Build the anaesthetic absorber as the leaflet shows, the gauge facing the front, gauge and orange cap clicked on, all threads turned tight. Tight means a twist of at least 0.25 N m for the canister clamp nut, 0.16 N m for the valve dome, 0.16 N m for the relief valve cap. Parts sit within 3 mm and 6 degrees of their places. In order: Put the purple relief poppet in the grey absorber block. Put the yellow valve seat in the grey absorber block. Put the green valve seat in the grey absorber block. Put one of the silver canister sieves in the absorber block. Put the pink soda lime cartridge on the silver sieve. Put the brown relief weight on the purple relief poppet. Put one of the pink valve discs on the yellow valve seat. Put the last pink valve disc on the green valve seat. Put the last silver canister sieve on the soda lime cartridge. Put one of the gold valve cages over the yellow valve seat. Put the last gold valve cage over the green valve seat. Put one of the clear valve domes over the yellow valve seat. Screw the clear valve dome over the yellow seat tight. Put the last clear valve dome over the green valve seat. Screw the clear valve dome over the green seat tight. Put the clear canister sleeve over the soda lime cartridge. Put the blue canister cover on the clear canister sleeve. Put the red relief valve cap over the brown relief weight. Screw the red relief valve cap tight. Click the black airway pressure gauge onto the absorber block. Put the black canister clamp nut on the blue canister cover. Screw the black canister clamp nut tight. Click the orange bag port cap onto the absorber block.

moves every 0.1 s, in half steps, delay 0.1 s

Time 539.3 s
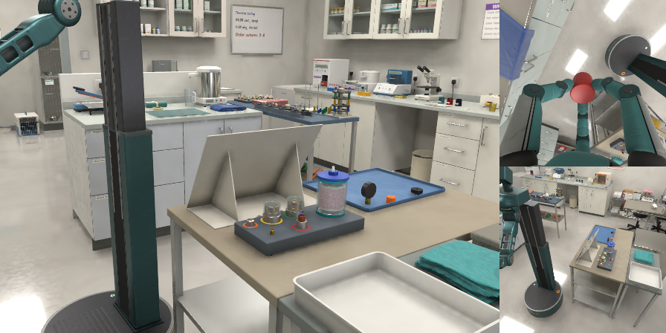C515 R253539534501600500582500558033t500475652i521512652m478513652e298526585

Ri482488490m517488491
Ri482488490m517488491 B502500503
Ri482488490m517488491 B503500507
Ri482488490m517488491 B506500513
Ri482488490m517488491 B509500518
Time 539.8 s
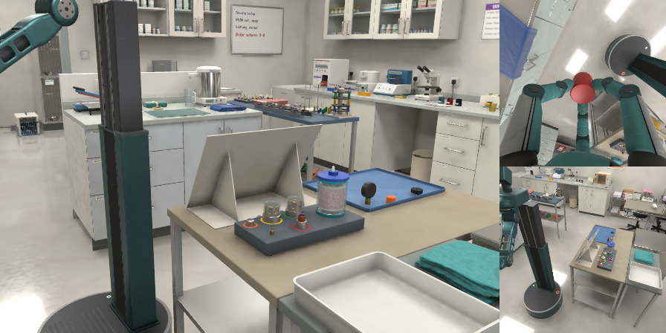C515 R254539532500600500581500559033t500475652i521512652m478513652e295526582

Ri482488490m516488491 B511500523
R498502496i483488490m516488491 B513500528
Ri483488490m516488491 B516501533
Ri483488490m516488491 B518501538
Ri483488491m516488492 B520501541
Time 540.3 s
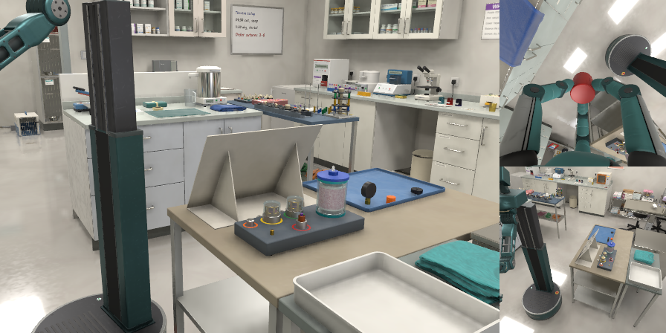C515 R261539518500600500574500567033t500475652i521512652m478513652e297526573

Ri483488491m516488492 B522501545
Ri483488491m516488492 B524501550
R500502498i483488491m516488492 B526501555
R502500498i483488491m516488492 B528502558
Ri483488490m516488491 B530502562
